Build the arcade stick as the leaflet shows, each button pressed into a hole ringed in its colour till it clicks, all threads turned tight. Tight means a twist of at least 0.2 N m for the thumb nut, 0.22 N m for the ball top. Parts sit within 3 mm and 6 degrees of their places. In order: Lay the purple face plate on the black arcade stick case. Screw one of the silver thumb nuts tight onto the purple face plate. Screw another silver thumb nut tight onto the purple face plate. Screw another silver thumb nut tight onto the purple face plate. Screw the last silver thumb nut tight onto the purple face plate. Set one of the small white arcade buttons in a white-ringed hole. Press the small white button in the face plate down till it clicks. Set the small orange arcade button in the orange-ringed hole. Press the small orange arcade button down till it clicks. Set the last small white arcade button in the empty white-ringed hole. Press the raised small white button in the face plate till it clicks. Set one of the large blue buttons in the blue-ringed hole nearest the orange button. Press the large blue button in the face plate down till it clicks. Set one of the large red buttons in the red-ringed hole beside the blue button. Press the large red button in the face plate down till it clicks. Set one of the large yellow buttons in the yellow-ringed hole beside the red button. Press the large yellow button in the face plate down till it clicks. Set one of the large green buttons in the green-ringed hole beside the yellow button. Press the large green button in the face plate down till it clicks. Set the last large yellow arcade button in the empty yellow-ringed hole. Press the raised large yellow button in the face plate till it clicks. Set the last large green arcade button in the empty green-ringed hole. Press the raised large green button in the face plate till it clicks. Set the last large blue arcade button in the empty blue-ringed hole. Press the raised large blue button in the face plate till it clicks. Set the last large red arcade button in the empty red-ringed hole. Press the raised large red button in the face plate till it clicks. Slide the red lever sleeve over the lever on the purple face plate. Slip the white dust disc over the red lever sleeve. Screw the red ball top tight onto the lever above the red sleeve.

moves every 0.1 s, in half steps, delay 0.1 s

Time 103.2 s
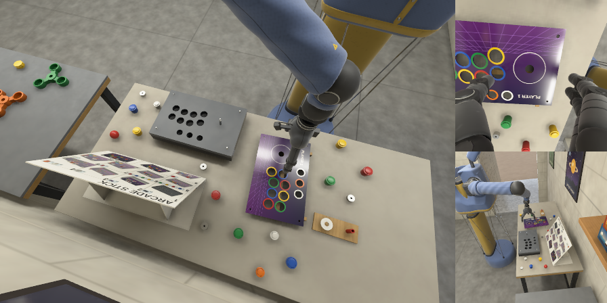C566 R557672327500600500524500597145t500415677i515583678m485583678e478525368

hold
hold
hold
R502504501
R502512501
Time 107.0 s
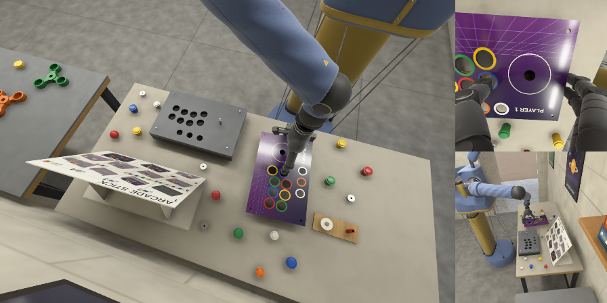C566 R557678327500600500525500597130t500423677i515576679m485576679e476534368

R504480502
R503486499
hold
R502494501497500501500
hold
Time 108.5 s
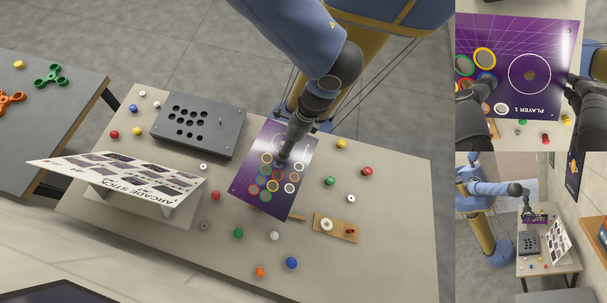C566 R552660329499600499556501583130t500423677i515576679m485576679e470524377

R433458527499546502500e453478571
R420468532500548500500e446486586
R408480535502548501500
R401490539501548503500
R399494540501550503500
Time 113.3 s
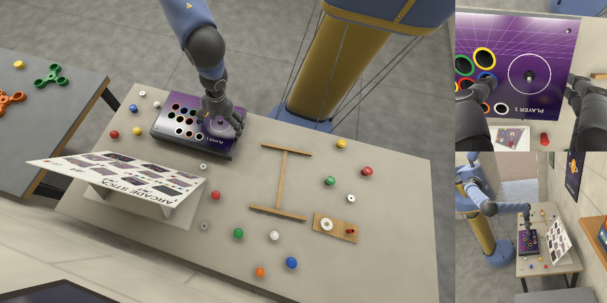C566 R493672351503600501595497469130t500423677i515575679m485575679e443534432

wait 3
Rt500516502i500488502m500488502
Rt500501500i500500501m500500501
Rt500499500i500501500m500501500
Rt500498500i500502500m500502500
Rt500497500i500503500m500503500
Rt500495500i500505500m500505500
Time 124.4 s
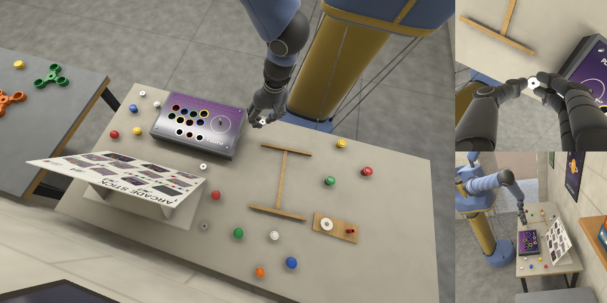C566 R530664355500600499402500480012t500483675i515519678m485515677e465499394

R429502565502468501500e424542621
R441504554502470501500e438544608
R454506545501472503500e449548595
R469508530501478503500e461546572
R483512519501482503500e476540544
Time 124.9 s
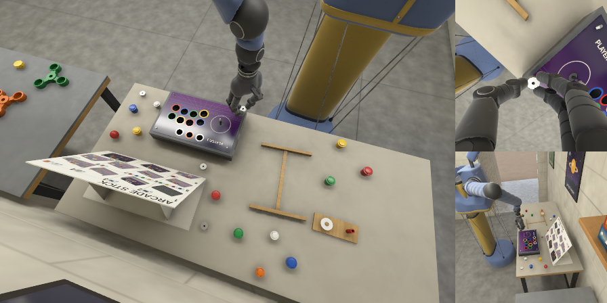C566 R515665368500600500411500455012t500483675i515519678m485515677e449510421

R494510508m500499500e484532526
R499508502500496500500t500504499i500494498m500501500e489528519
Re490518517
hold
R502496501499500502500t500504499
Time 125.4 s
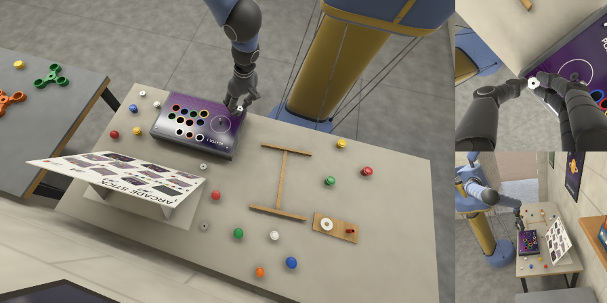C566 R513668369500600500413500451012t500482676i515519678m485516677e447516425

hold
hold
R504498502
R503500503e493518516
R502500505e489526524
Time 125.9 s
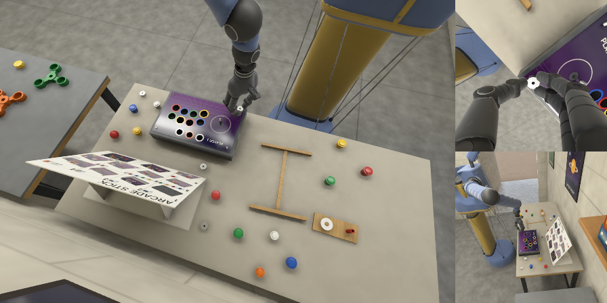C566 R513668369500600500413500451013t500482676i515519678m485517677e447517425

Re489528524
R504500502e489524519
R502504501e490524517
R504506502e494530513
R503504499e493530516
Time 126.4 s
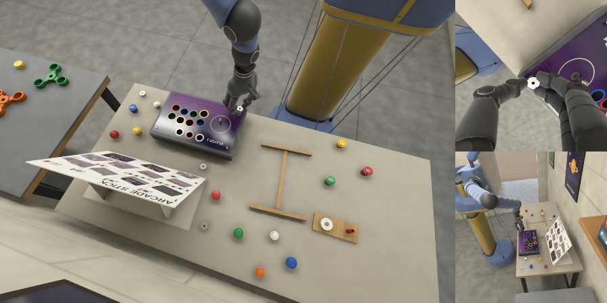C566 R513669370500600500413500451013t500482676i515519678m485517677e445523428

R502504501e491526520
R502504501e492524518
R504504502e493522516
R502502501t500506498m500498500e494514513
R502496501m500497499e501498503
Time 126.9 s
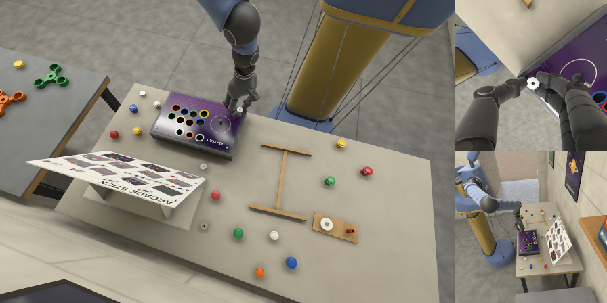C566 R513670370500600500413500451013t500482676i515518677m485517677e444528430

hold
Rt500507497
hold
hold
hold
R504498502500510500500t500505498i500496499m500499500e493518515
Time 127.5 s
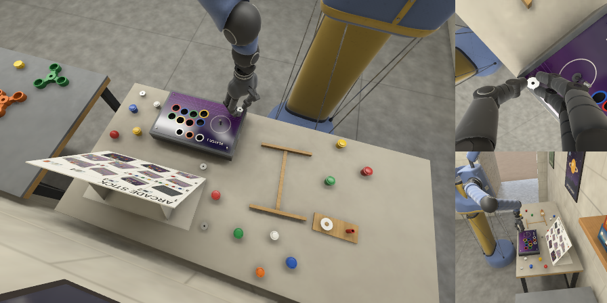C566 R513670370500600500413500451013t500482676i515518677m485517677e444527430

R504498502500522500500e491540525
R504498500500540500500e490556533
R504498500500560500500
R504496500500578500500
R503496497499592502500t500506498i500494498m500496499
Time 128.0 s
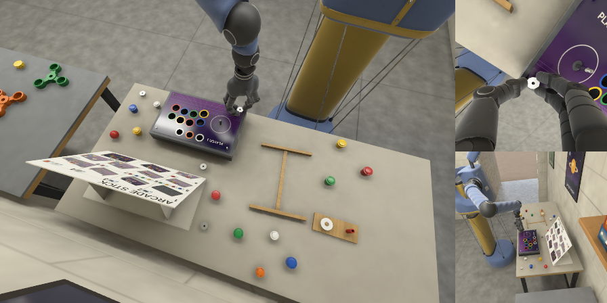C566 R514670370500600500400500491013t500482676i515519678m485518678e443536434

R503498497499598502500t500507498i500493498
R503498497500598500500e497506507
R501498498500598500500t500507497
R501498498499598502500
R501498498499600502500
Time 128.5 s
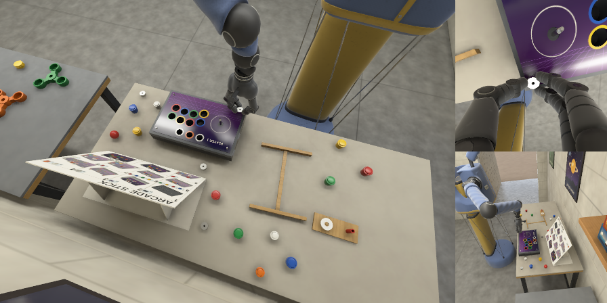C566 R514670369500600500430500572012t500483676i515518678m485517678e443538434

R500496500500602500500e498506510
R498498499500602500500
R498498499499602502500
R499496502499602502500e498506510
R499498502499600502500
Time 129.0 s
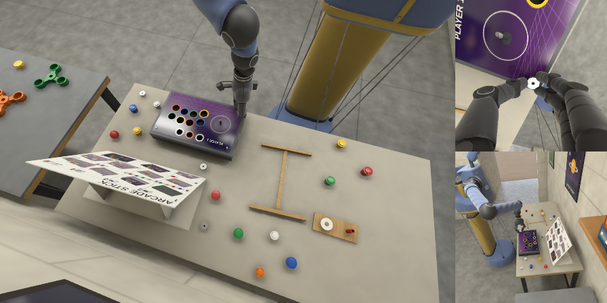C566 R513670368500600500516500599012t500482676i515518678m485517678e442539436

R499498502500600500500
R499498502500600500500e496508514
R498498504499600502500
R498498504499598502500e497504512
R500498504499598502500
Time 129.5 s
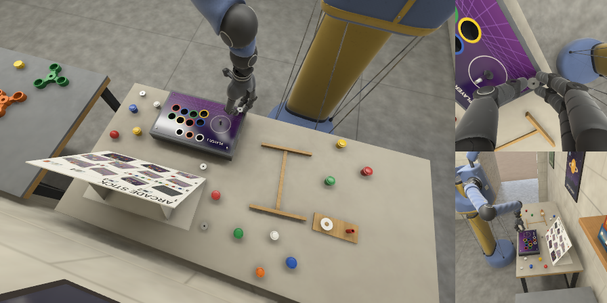C566 R512670369500600500588500548012t500483676i515518678m485517678e442541438

R500496504500598500500
R500498504500596500500e499506513
R502498505500596500500e498492505
R502498505499592502500
R502498505499588502500e497498507
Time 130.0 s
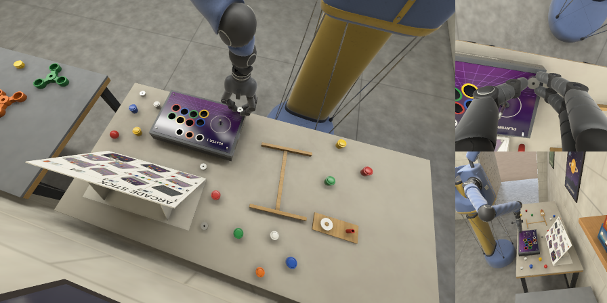C566 R512670369500600499593500464012t500483675i515518678m485517678e442541439

R504498506500590500500
R505498504500594500500
R505498504500596500500
R505498504502596501500e498504504
R505498504502596501500
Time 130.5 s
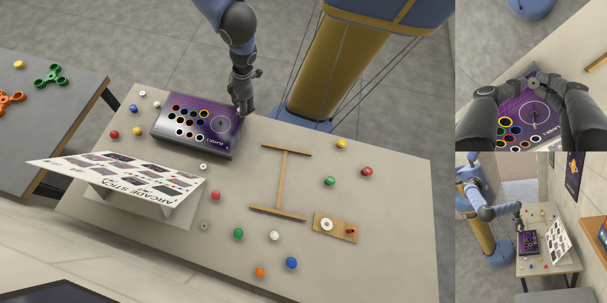C566 R512670370500600499542499409012t500483675i515518678m485518678e442542440

R505498502499596502500t500506498m500495498
R505498502499598502500e499508506
R505498502500594500500
R506498501500580500500
R504498500500560500500e501502503
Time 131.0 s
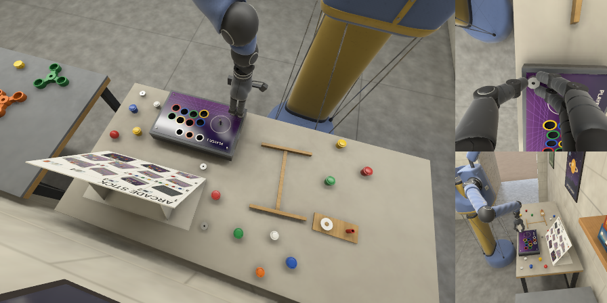C566 R513670370500600499453500412012t500483676i515518678m485517677e442544440

R504498502500534500500
hold
hold
hold
R502496501502494501500t500504498i500495498m500497499
R503494499502488501500t500501500i500499500m500499500
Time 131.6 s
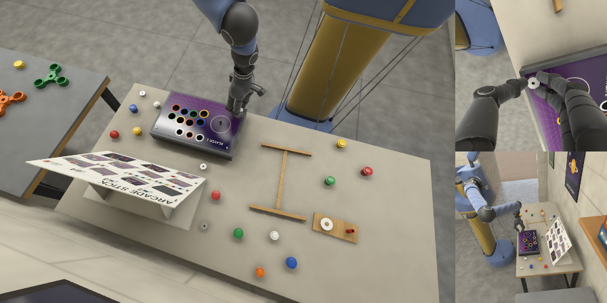C566 R513670370500600499440500420012t500483676i515518678m485517677e442544439

R503494499500470500500t500499500i500501500m500501500
R503494499500450500500t500498500i500502500m500503500
R502494501500428500500t500497500i500503500m500504500e498492504
R502494501500412500500t500496500i500504500m500505500
R501496498500406500500t500495500i500504500m500505500
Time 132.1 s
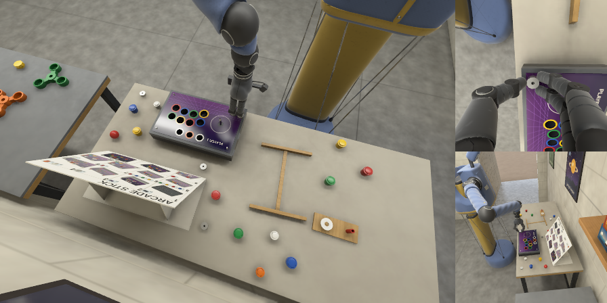C566 R513670370500600500480500402019t500479676i515521678m485521678e442542439

R500498500500404500500i500502500m500503500
R500498500500404500500i500501500e498492504
R502496501500404500500
R503496499500402500500
R502498501500402500500e498494504
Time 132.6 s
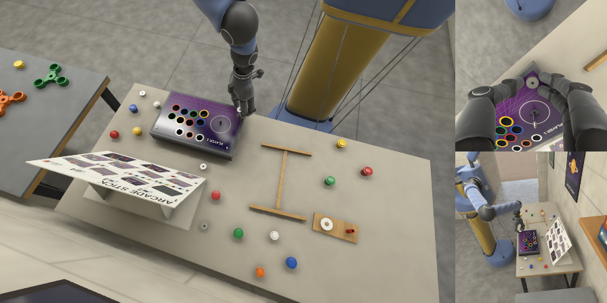C566 R513669370500600500562500422027t500475676i515524678m485524678e442541438

R500498500500404500500
R501496498500404500500
R503498499500404500500e499496502
R503498499500402500500
R503496499500402500500
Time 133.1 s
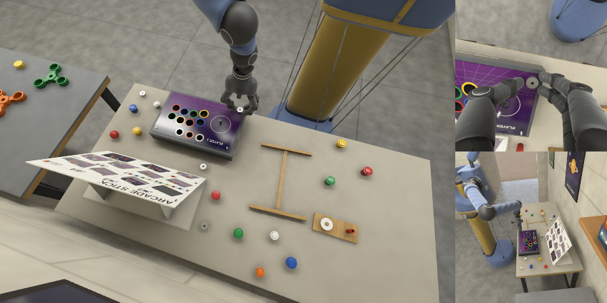C566 R512670369500600500600500499027t500475676i515524678m485524678e442539437

R503496497500404500500e500496500
R504496500500404500500
R505496498500400500500e500494500
R504498500500400500500
R504498500500398500500e500492500
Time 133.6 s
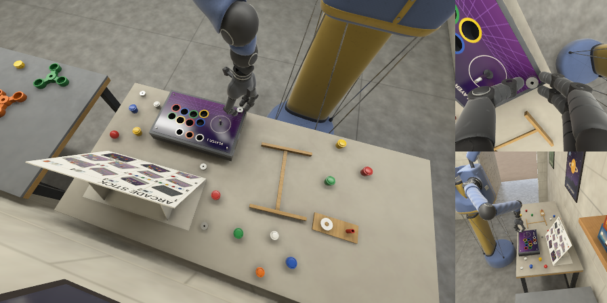C566 R513669369500600500563500577027t500475676i515524678m485524678e442538436

R504498502500400500500
R504496500500398500500
R504498502500400500500e501498498
R504496502500398500500
R505496502500400500500e500490500
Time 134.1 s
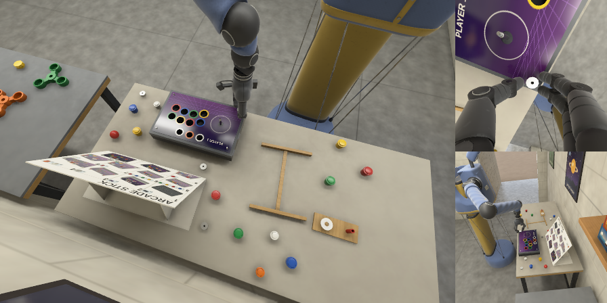C566 R513669369500600500477500597027t500475676i515524678m485524678e443536435

R505498502500400500500
R504496500500402500500
R504498502501402498500e499498508
R503498503501402498500
R503498503500402500500e501496503
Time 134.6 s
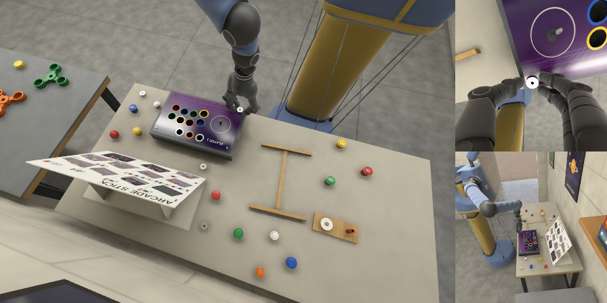C566 R513670369500600500410500543027t500475676i515524678m485524678e443535434

R503494503500404500500
R503496503500404500500e498492504
R503498503500408500500
R501502503500422500500
R503506503500444500500
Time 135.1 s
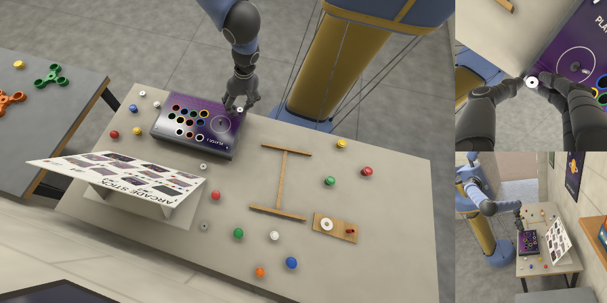C566 R513670369500600500409500460027t500475676i515524678m485524678e443533433

R502502501500470500500
R504504502500490500500
hold
R504500502
hold
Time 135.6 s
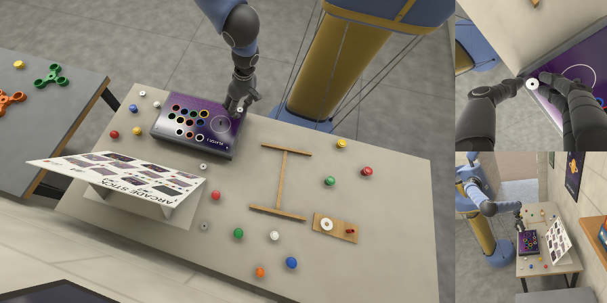C566 R513671370500600500418499443027t500475676i515524678m485524678e443534433

hold
R502498501500502500500t500505500i500495500m500495500
R504494502500504500500t500501500i500500501m500500501
R504494502500508500500t500503499i500497499m500498499
R504494502500512500500t500506498i500495498m500495498
R502494501500532500500t500508498i500493498m500493498e500500504
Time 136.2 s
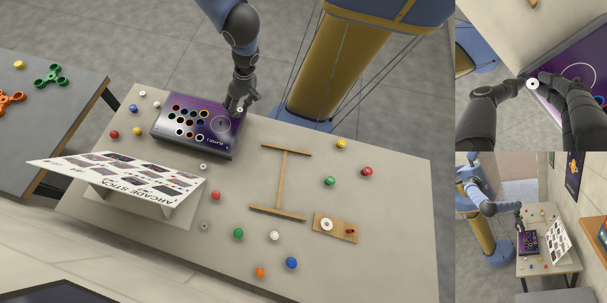C566 R513670370500600499416500446021t500478676i515522678m485522677e443534433

R503496499500556500500t500499501i500497501m500497501
R503496499500578500500i500502501m500503501
R503496499500592500500t500502499i500501500m500502500e499508502
R503498497500598500500t500507498i500496499m500496499
R503498497499600502500t500509497i500494498m500494498
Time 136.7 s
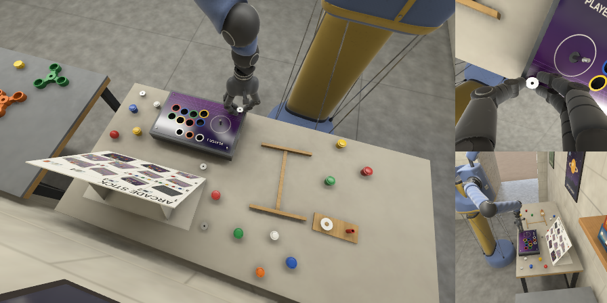C566 R514670369500600500401500514016t500480675i515519677m485519677e443535434

R501500498499598502500t500507498e499508506
R500498500500598500500
R500498500500598500500m500496499
R500498500500598500500e499508508
R500498500501598503500
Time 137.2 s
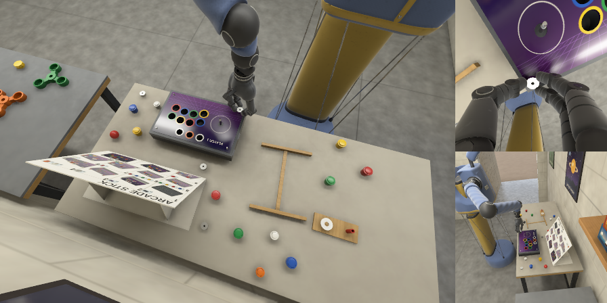C566 R513670368500600500449501586015t500481675i515518677m485518677e443537435

R500498500501598503500
R499498502499598502500e497510512
R499498502500598500500
R499498502500600500500e498504510
R498500504499598502500
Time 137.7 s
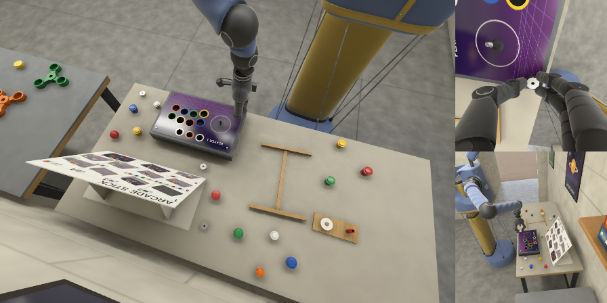C566 R512670368500600500536500593014t500481675i515518677m485518677e442538436

R500498504499598502500
R500498504500598500500
R501498503500598500500e498504510
R503498503500598500500
R503498503499600502500
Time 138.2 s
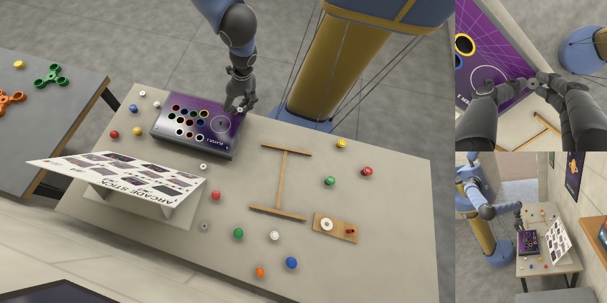C566 R512670369500600500595500530014t500481675i515518677m485519677e442540438

R502498505500598500500
R503498503500598500500
R503500503502598501500e499502502
R505498504502598501500
R505498502499598502500e497502507
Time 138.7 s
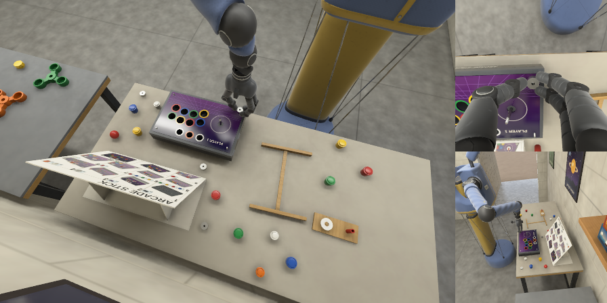C566 R512670370500600500588500452014t500481675i515518677m485518677e442542439

R505498504499598502500
R505498502500598500500
R505500502500598500500e499506508
R506498501500600500500
R506498501499600502500
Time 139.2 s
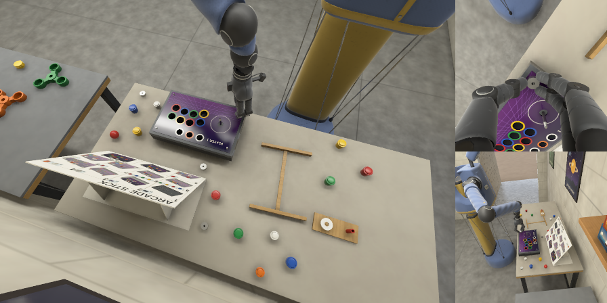C566 R513670370500600500517500402014t500482675i515518677m485519677e442543439

R506500501499596502500e498506505
R504498500500580500500
R504498500500560500500
R502498501500534500500
R502498501
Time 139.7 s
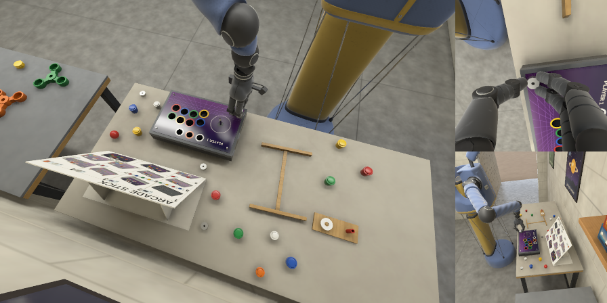C566 R513670370500600500447500415014t500482675i515518677m485519677e442544439

hold
hold
R503496499500494500500t500504499i500497500
R503496499500488500500t500501500i500499500m500499500
R501494498500470500500t500499500i500501500m500501500
R500494500500450500500t500498500i500502500m500503500e500494504
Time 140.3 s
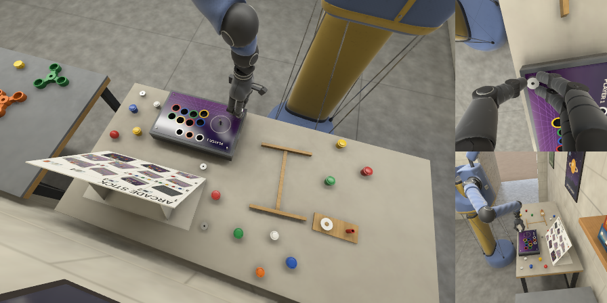C566 R513670370500600500452500412015t500481676i515519678m485519677e442544439

R500494500500428500500t500497500i500504500m500504500
R502494501500412500500m500503500
R501496503500404500500i500502500e499496506
R500498500500404500500t500498500i500501500m500501500
R500498500500402500500t500497500i500501500m500502500e498494505
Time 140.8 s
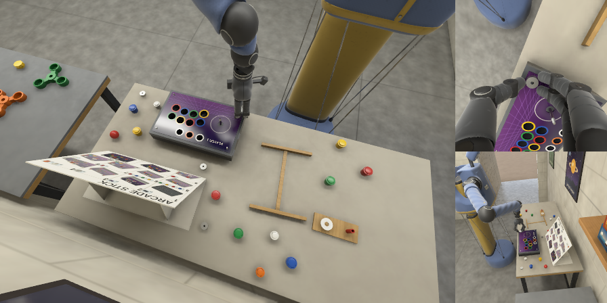C566 R513669370500600500522500403022t500477676i515523678m485522677e442543439

R502498501500402500500i500502500
R503496499500402500500e499492502
R501496498500404500500m500501501
R501496498500404500500
R502498501500402500500e498496505
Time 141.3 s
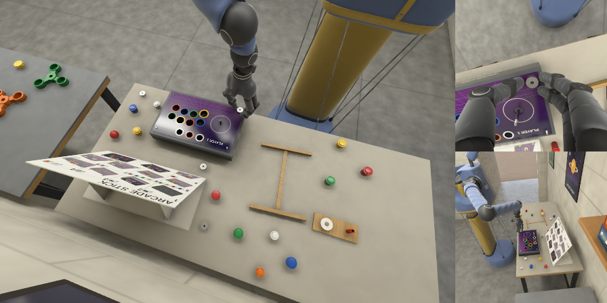C566 R512669369500600500585500448027t500475676i515524678m485524678e442541438

R503496499500402500500
R503498499500404500500e499494502
R503496499500402500500
R503498499500402500500e499494502
R504498500500404500500
